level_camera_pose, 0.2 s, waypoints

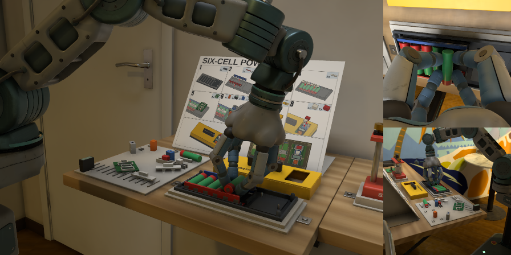R 93 251 602, -23 96 13, 22 18 -96, 24, tips 0 -21 157, 24 0 157, 0 23 157, -22 0 157. Base. Camera 1095, 0 24 97, 100 -2 0
R523563401477596513522518404024t500500500i500500500m500500500r500500500 B500500500

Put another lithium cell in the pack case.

R523564401475596514522520404009t500504498i494500498m499493497r506500497
